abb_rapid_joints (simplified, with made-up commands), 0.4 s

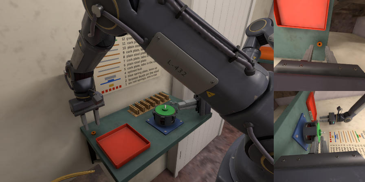R joints 15 66 22 126 120 51 -119, 397 83 76, 36 92 -12, 4 11 99, 6. L joints 27 41 5 77 -26 57 -1, 518 429 47, 0 0 -100, -15 99 0, 35. Torso joints 471. Base. Camera 19 495 408, 79 -43 -43, -49 -87 -4
T_ROB_R: MoveAbsJ [15.3,66.2,21.6,125.8,120.4,50.9,-118.7], v10, fine, tool0;
T_ROB_R: g_MoveTo 6.1;
T_ROB_L: MoveAbsJ [27.0,41.1,5.0,76.5,-26.0,56.9,-1.4], v10, fine, tool0;
T_ROB_L: g_MoveTo 34.8;
Set_torso [470.7];
Set_base [0.0,0.0,0.0];

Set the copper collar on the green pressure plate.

T_ROB_R: g_MoveTo 8.1;
T_ROB_L: MoveAbsJ [27.5,43.4,4.4,76.9,-26.4,54.0,-1.2], v80, fine, tool0;
Set_base [-0.2,-0.1,0.0];
